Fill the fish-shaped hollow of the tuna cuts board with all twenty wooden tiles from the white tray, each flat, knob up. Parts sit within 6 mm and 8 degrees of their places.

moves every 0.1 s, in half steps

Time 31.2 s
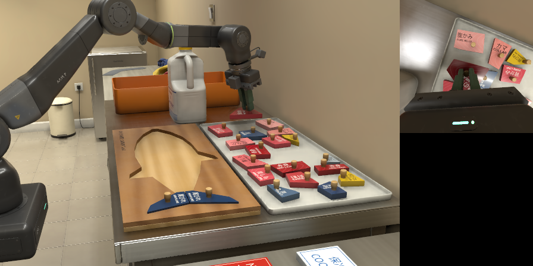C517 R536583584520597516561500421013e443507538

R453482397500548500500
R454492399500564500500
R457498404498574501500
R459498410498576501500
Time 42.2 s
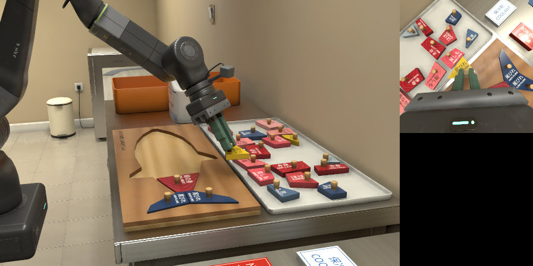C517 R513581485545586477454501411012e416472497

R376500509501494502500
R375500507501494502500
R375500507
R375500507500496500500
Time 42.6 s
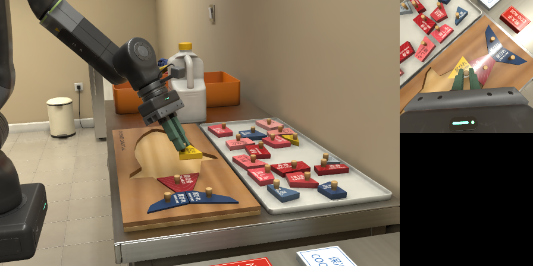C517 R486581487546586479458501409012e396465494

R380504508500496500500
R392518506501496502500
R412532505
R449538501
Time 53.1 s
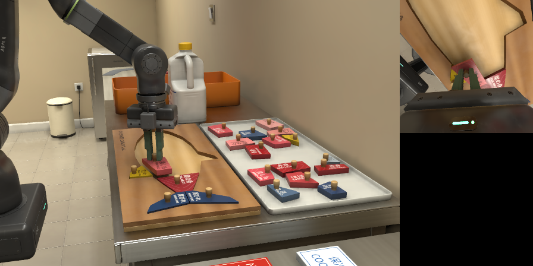C517 R471591496500600500598500483013e405468496

hold
R501502502
R501504504
R501506502
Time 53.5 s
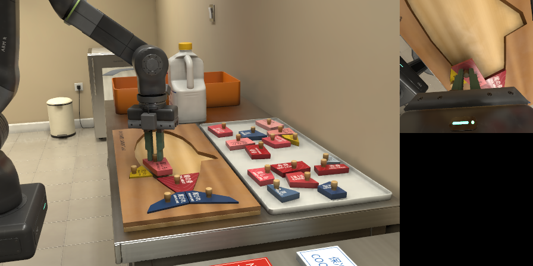C517 R472592496500600500598500483013e405468496

R500508500
R498510499
R498510499
R495510497
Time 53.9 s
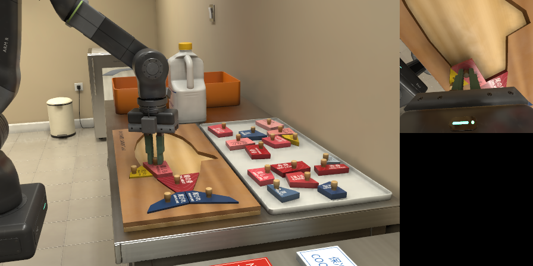C517 R472594496500600500598500483013e407469497

R495508495
R495506495
R497504497500500500514
hold
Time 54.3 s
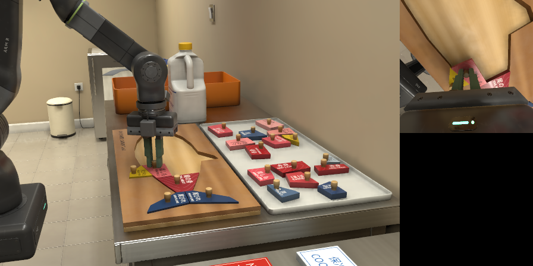C517 R471595495500600500598500482016e408469497

hold
hold
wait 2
R498480501
R502460499
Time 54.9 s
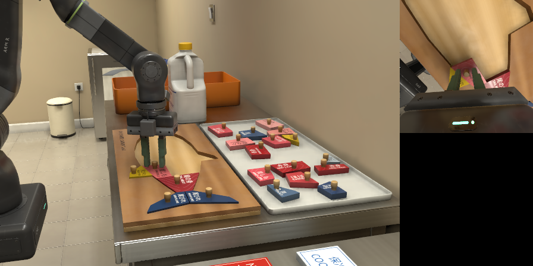C517 R471594496500600500598500482027e407469496

R527450501
R558452501502504499500
R590468503504514499500
R613484505508524498500
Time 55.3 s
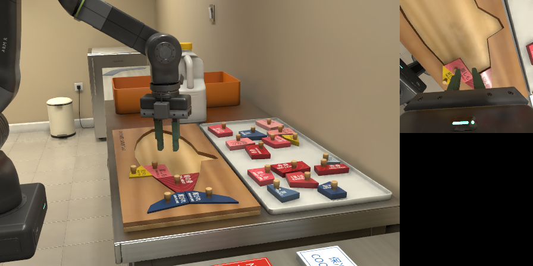C517 R483585496501600502598500478027e409469496

R625496503512532497500
R625498503515538494500
R623498504516540491500
R623498504514540490500
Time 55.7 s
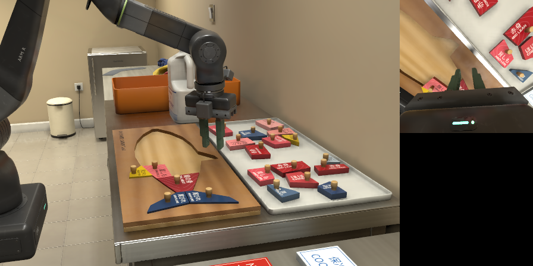C517 R510584497505599511588500453027e427478495

R625500503514540490500
R624500506513540488500
R623498504513540486500
R624496506511540487500
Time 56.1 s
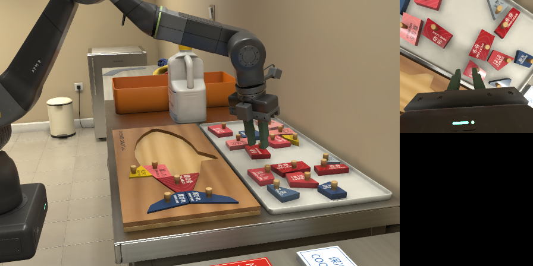C517 R537584498517597517571500429027e442489495

R626498505511540487500
R623502504509538487500
R615508504507528488500
R601514504504518491500
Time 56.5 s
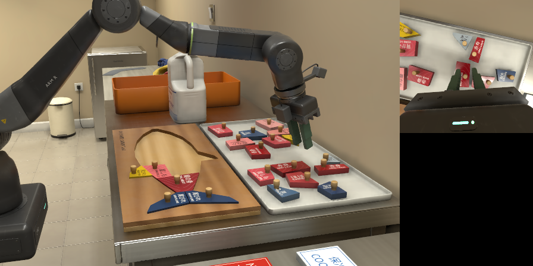C517 R564585499529594517550500413027e457505496

R571522503503510495500
R542524503
R516514500
R502502499499500498500
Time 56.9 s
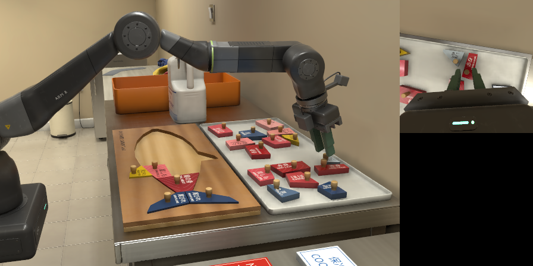C517 R575590499531594517546501411027e465517496

hold
hold
hold
hold
R498518501
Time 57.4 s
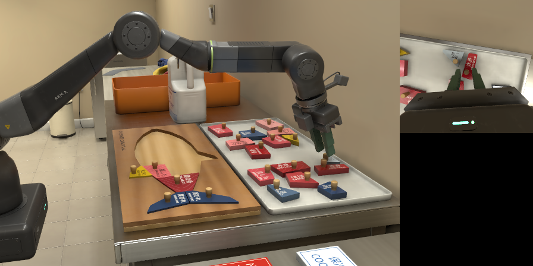C517 R575589499532593517546500411027e465517497

R496536501499500498500
R496538501
R498524501
R498512501
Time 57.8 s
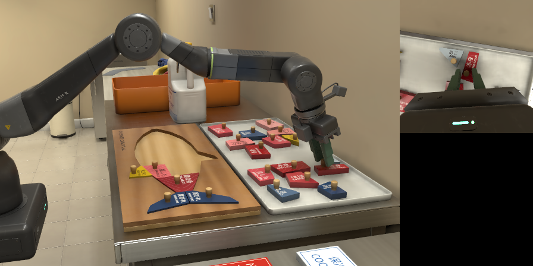C517 R575596499532593517546500411027e466518497

hold
hold
R498498501500500500473
hold
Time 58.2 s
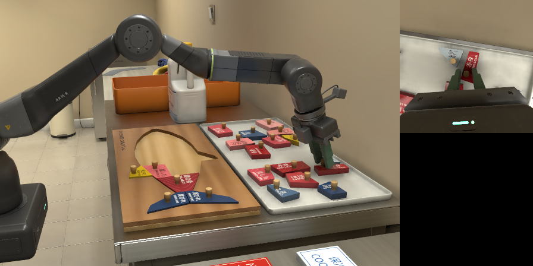C517 R575597499532593517546500411027e466519497

hold
hold
hold
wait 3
R498480501
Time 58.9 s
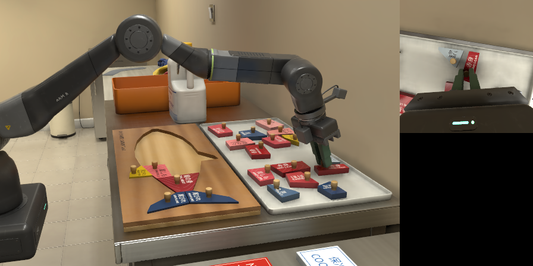C517 R575597499532593517546500411012e466519497

R494460500
R482440501
R465434499500504500500
R432444500500518500500
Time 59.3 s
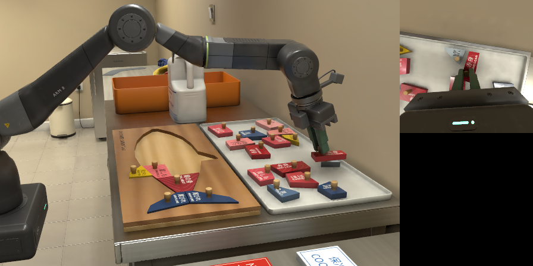C517 R571586499533593516545500411012e461511497

R399464500500532500500
R382480501500550500500
R380492499501564502500
R379502497499570502500
